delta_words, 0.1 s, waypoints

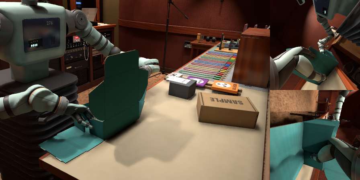R -137 422 707, 69 65 -33, 49 -7 87, 0, tips 11 35 104, 17 45 105, 1 44 106. L -9 373 988, -31 72 -62, 46 69 56, 62, tips 13 -2 105, 18 -77 105, 4 -77 106. Base. Camera 1278, 2 36 93, 100 -4 0

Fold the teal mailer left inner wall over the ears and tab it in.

R down 6 near 2 tipaway 0t506529484i499481490m504488493 L left 4 up 11 near 23 tipaway 2 cw 1 tipleft 2 open 1t500500500i500500500m499500500 B500500500
